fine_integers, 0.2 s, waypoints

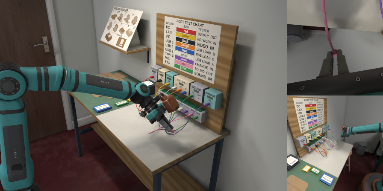R 694 -297 134, 27 -68 -68, 92 38 -1, 11. Base. Camera -30 -951 781, 58 68 -44, 76 -65 -1
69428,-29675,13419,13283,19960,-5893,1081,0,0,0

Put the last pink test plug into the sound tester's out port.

73012,-28482,19585,11053,21017,-4803,0,0,-5,-1
